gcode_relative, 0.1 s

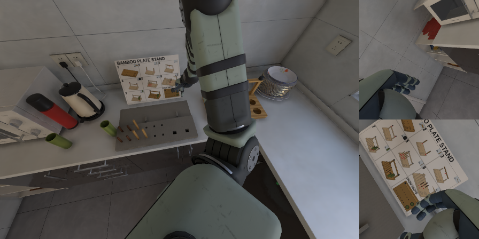R 437 -432 1015, -1 -1 -100, 90 -44 -1, 30, tips 12 18 105, 20 61 105, 5 61 105, -8 34 55. L 411 455 1155, 0 0 -100, -82 -58 -1, 81, tips 13 10 103, 18 -89 104, 3 -89 105, -11 -90 102. Base. Head -48 56. Camera 101 -53 1501, 37 -41 -83, -74 -67 0

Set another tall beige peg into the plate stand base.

T1 G91 G1 X6.7 Y22.3 Z-2.8 A0.3 B-0.3 C3.0 S30.3
